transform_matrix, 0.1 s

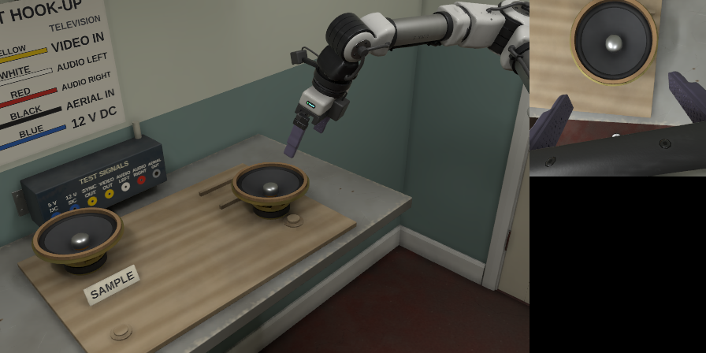R 669 193 208, 36 15 -92, 41 -91 1, 110. Base. Camera -94 767 667, 74 -46 -49, -55 -84 -4
matrix: 0.838 0.414 0.356 0.669 0.385 -0.910 0.152 0.193 0.387 0.010 -0.922 0.208; gripper: 0.110
base: 0.000 0.000 0.000

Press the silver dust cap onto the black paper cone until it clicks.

done
